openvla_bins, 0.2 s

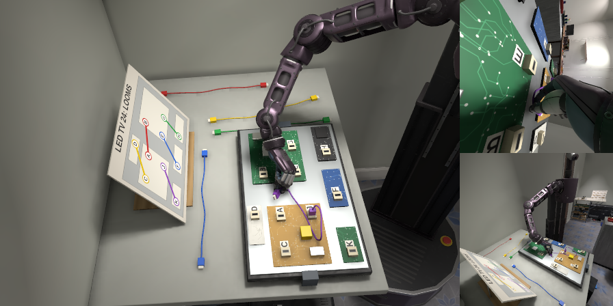R 139 101 1174, -32 91 28, 83 41 -38, 0, tips 12 38 105, 13 55 105, 5 37 62, -8 34 55, -18 33 50. Base. Camera 1040, -6 -62 -78

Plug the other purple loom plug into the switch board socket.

128 128 128 128 128 128 1 128 132 127 129 125 127 128 129 125 128 128 125 128 128 126 128 128 128
